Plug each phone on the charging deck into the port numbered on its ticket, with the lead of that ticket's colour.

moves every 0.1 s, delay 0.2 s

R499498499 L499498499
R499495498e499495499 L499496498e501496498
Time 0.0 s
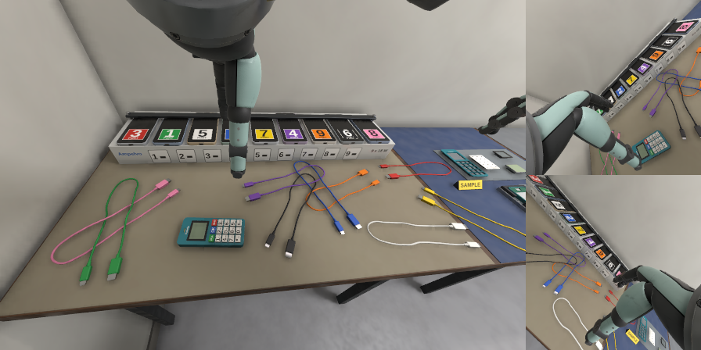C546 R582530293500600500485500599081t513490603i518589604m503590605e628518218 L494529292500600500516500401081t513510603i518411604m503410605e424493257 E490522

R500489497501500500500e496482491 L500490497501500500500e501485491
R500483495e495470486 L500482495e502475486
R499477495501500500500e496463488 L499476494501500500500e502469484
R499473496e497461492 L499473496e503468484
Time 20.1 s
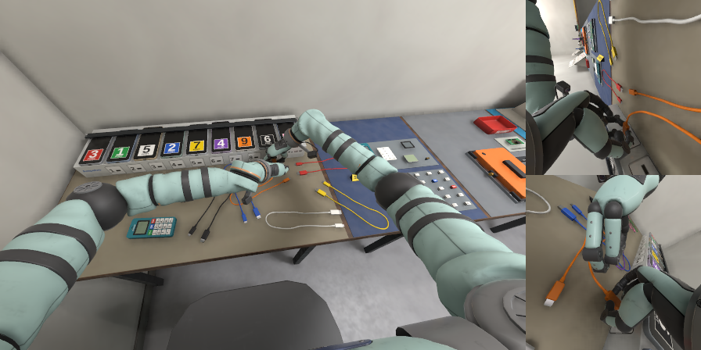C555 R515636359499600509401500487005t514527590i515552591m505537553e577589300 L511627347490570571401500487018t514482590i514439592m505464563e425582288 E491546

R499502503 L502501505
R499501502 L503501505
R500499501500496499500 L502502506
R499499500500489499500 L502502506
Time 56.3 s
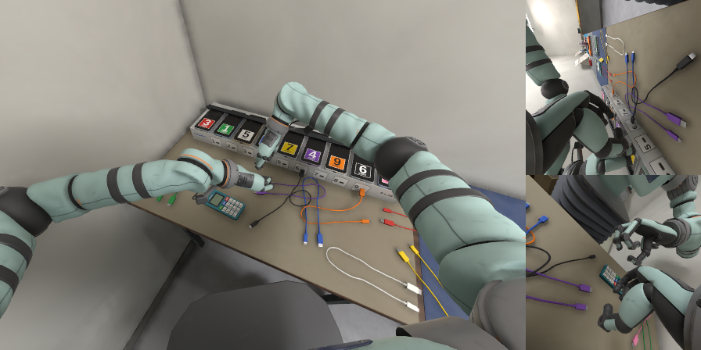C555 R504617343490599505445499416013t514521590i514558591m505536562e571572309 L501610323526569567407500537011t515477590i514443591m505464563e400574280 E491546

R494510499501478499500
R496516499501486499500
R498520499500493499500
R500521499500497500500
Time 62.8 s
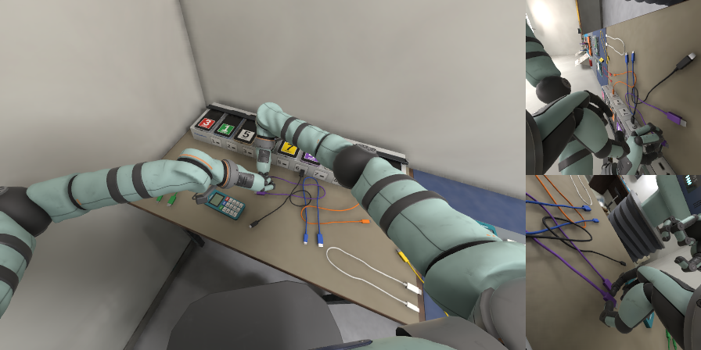C555 R503633341490599502487500401002t515526590i518546591m506536556e550577308 L501609323527569567407500537018t514482591i514439591m505464563e400574280 E491546

R506466497500509500500
R511475496499516500500m500501499e529490502
R515484494499522501500
R519493493499528501500
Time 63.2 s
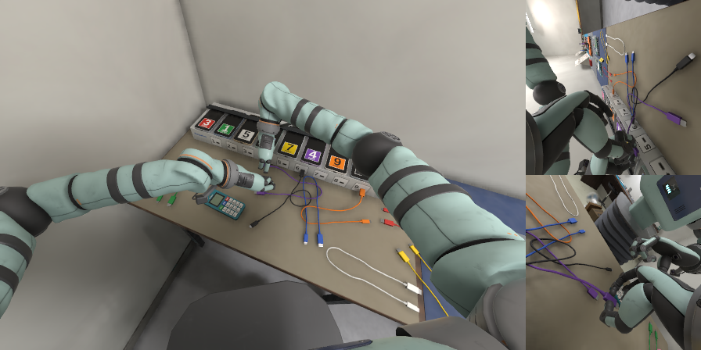C555 R505618341490599503477501403002t515526590i518546591m506536554e559571311 L501609323527569567407500537018t514482591i514439591m505464563e400574280 E491546

R521499493499532500500
R521501493499534500500
R521502493500534500500
R522502492500534500500
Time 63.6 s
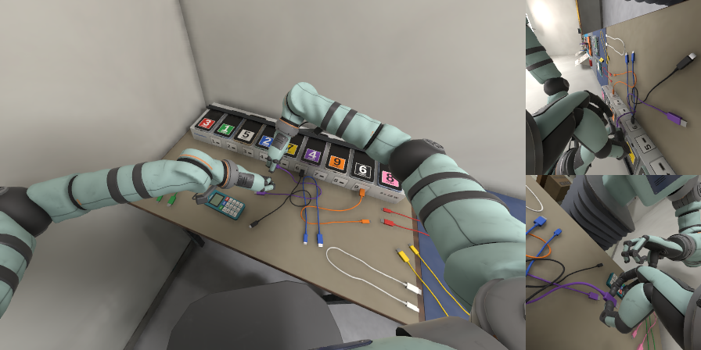C555 R513616338492600506438500422003t515526590i518546591m506537553e578572307 L501610323527569567407500537018t514482591i514439591m505464563e400574280 E491546

R522501492499534501500
R521501493500533501500
R520501493500533500500
R520501493499534500500 L503498499
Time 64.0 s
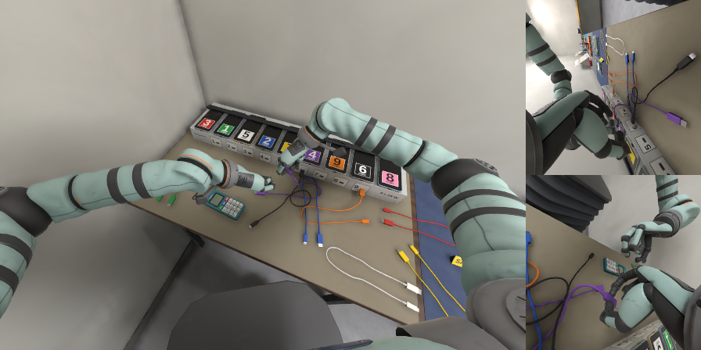C555 R522617336496599509407500463003t515526590i518546592m506537553e598574297 L501610323527569567407500537018t514482591i514439591m505464563e400574281 E491546

R520501493500533501500 L509498500
R519502496500530501500 L520497501500500499500
R516504500499526500500 L530496503499500498500
R512506506500519500500 L538497505499501497500
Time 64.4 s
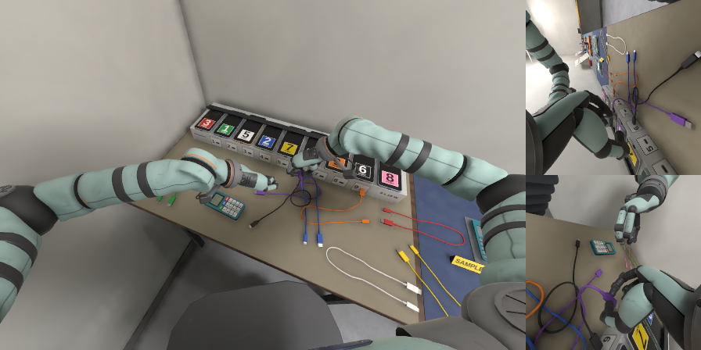C555 R531618333501599510401500513003t515526590i518546591m506537553e612571286 L504609324527569567407500537018t514482591i514439591m505464563e402575282 E491546

R507508512500512500500 L542500508499501497500
R503508515500506500500t501505498i499492495 L538505511
R500507515 L530510513500500498500
R499505511 L520512514
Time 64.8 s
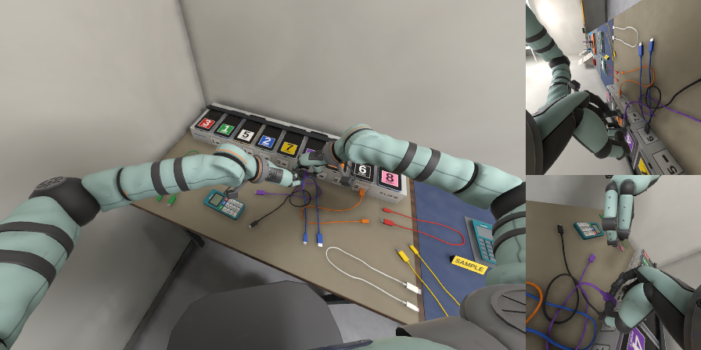C555 R536622337503600509407499538003t515526590i518546591m506537553e615571282 L521610327530570565408504538018t514482591i514439591m505464563e415577288 E491546

R499503507 L512513513
L507511510
L504507506
L501502502
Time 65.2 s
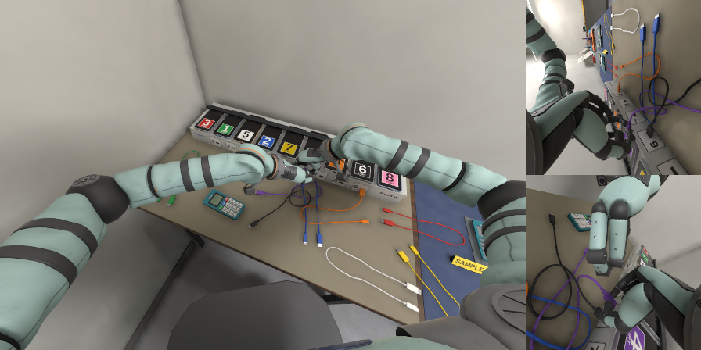C555 R536624342503600509407499538003t516526591i516546591m506537553e613573284 L529616333531569565408505538018t514482591i514439591m505464563e426579290 E491546

hold
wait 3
R499499500
R498499500
hold
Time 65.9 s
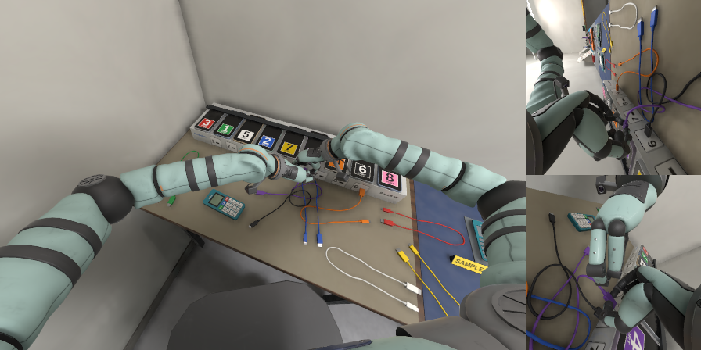C555 R536624342503600509407499538003t516526591i516546591m506537553e613573284 L530617335531569565408505538018t514482591i514439591m505464563e428580290 E491546

hold
hold
R503500502499499500500
R507502506499497500500
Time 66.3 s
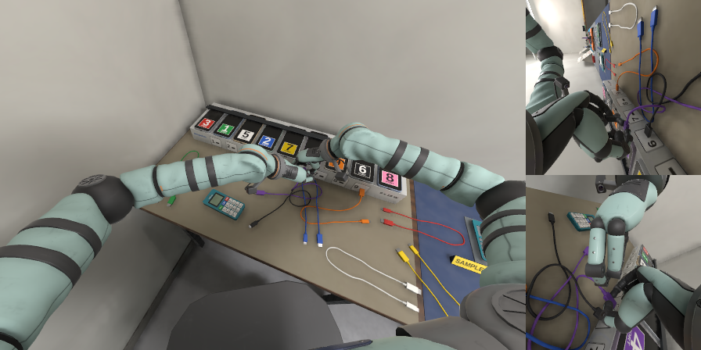C555 R536624342503600509407499538003t516526591i516546591m506537553e612573284 L530617335531569565408505538018t514482591i514439591m505464563e428580290 E491546

R509503507499496500500 L500499500
R509503507499496500500 L501500501
R506502506 L503500501
R502502504 L504501501
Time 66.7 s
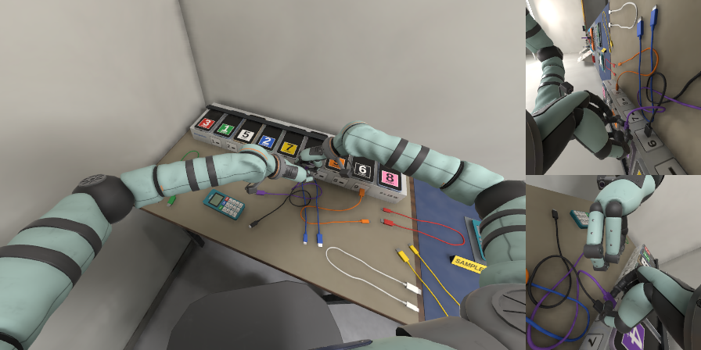C555 R539626345502600508406500534003t516526591i516546591m506537553e612574285 L530617335531569565408505538018t514482591i514439591m505464563e428580290 E491546

R500501502 L504501502
R500499501500499499500 L505501503
R500498500500493499500 L506502503
R500499500500491500500 L505502503
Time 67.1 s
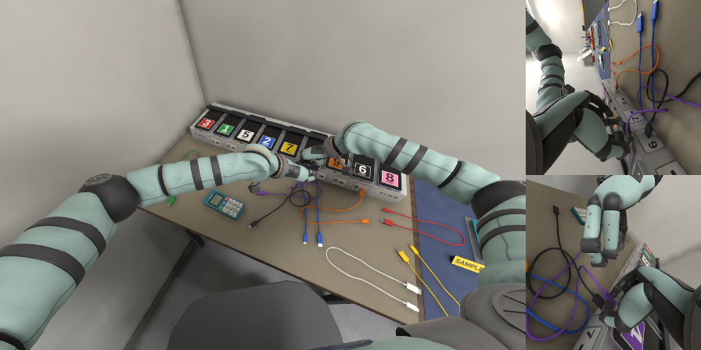C555 R540627347502600507405500532003t516526591i516546591m506537553e611574285 L533619336531569565408505538018t514482591i514439591m505464563e431579291 E491546

R501499500500506500500 L505501503
R501498500500520500500t498506497i501493496 L504501502
R500498500501506500500 L503500501
R500498500501486500500 L502499500
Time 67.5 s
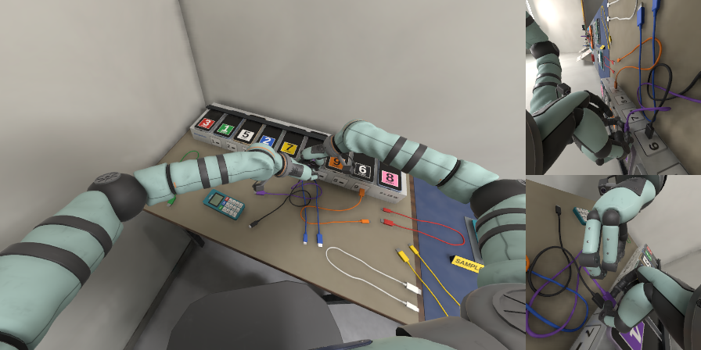C555 R541627347503600507406500535003t516526591i516546591m506537553e611574286 L535620338531569565408505538018t514482591i514439591m505464563e434579291 E491546

hold
R499499501500500500500
R499499501500504500500 L499499499
hold
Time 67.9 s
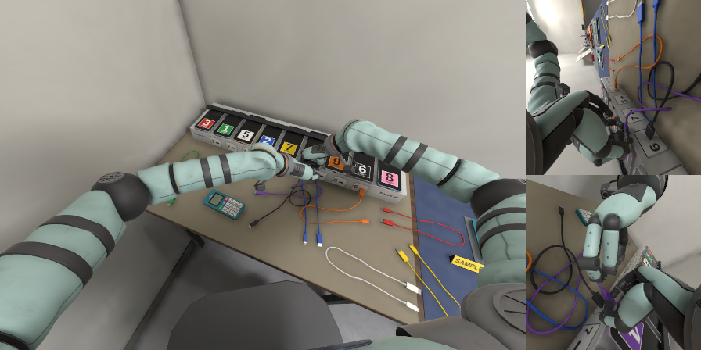C555 R541627347502600508404500528003t516526591i516546591m506537553e611574286 L536620339531569565408505538018t514482591i514439591m505464563e436579292 E491546

hold
hold
hold
hold
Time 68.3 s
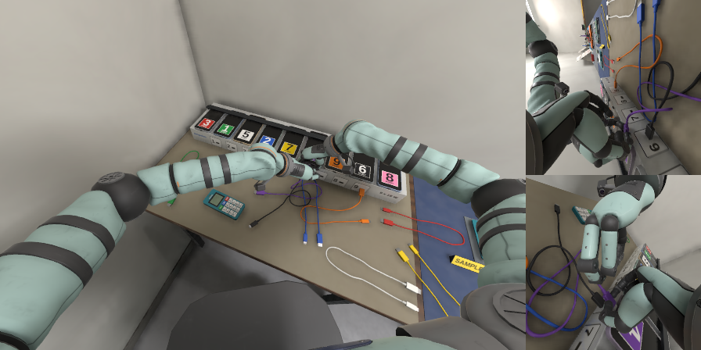C555 R541627348503600508405500531003t516526591i516546591m506537553e611574286 L536621339531569565408505538018t514482591i514439591m505464563e436579292 E491546

hold
R500498500500499500500 L503503501t500497500i500502500
Rt499510494i503489493 L507507504t501495500i501505500
R501499500500498500500t499512493i503487492 L508509505
Rt499514493i503486491 L508510505i500505500
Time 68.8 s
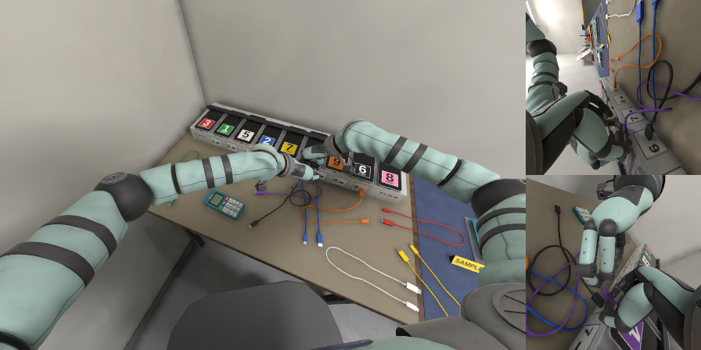C555 R541627348502600508405500531003t516526591i516546591m506537553e611574286 L537622340531569565408505538016t514481591i514440591m505464563e437579292 E491546

L505509505i500505500
R500499500500499500500i503485491 L502506504i501505500
Lt500498499i501505500
L500500499t500497499i501505500
